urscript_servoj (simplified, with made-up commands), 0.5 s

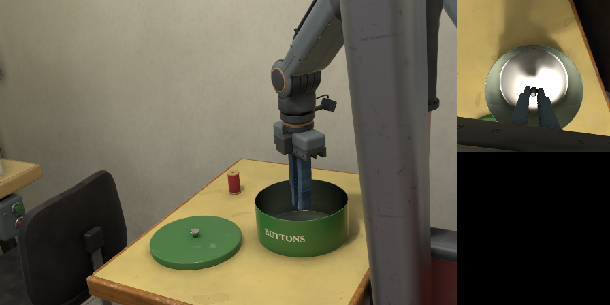R joints -59 34 101 0 45 94, 389 510 77, 0 0 -100, -58 -82 0, 16. Torso joints 493. Camera -600 71 629, 79 49 -37, 49 -87 -9
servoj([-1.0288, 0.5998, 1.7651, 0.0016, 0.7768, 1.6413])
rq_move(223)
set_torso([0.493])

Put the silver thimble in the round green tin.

servoj([-1.0278, 0.6809, 1.7761, 0.0014, 0.6821, 1.6402])
rq_move(255)
